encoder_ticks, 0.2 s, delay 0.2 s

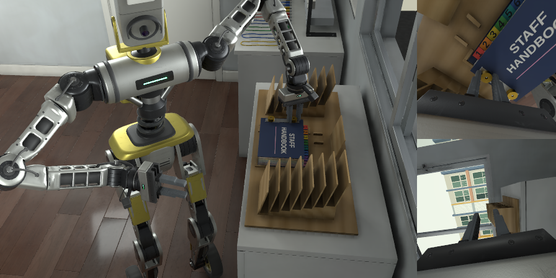R joints 67 56 -117 134 -64 -48 23, 374 -45 1021, 70 71 -1, 6 -7 -100, 30. L joints 52 126 -85 130 -90 56 -3, 167 473 949, 0 0 -100, -14 -99 0, 24. Torso joints 467. Base. Camera 1224 -327 1894, -72 32 -62, 44 90 -5
2806,2680,715,3570,1325,1499,2310,30,2645,3478,1080,3528,1023,2688,2015,24,467,0,0,2048

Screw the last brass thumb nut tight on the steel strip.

2805,2680,715,3571,1324,1499,2310,30,2653,3479,1074,3528,1026,2695,1433,0,467,0,0,2048
